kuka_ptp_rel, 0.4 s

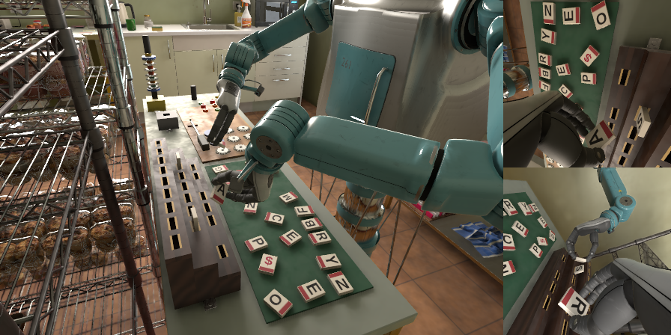R joints 53 44 -66 121 42 -44 -8, 462 -63 187, 47 10 -88, 22 95 22, 28, tips 15 23 124, 21 66 126, 4 67 125. L joints 59 46 -68 104 -96 61 17, 482 106 155, 56 -69 -45, 64 1 77, 28, tips 15 -23 124, 21 -66 126, 4 -66 126. Torso joints 352. Base. Camera 597 563 501, -30 -79 -53, -94 33 3

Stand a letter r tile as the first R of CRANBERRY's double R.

R: PTP_REL {A1 -0.78, A2 1.55, A3 -0.23, A4 -3.48, A5 -4.15, A6 11.84, A7 -8.94}
R: GRIP(13.4)
R: SET_thumb({thumb_x -0.7, thumb_y -0.8, thumb_z 1.0})
L: PTP_REL {A1 -7.62, A2 3.55, A3 6.45, A4 -0.76, A5 8.61, A6 -13.17, A7 -5.87}
L: GRIP(13.4)
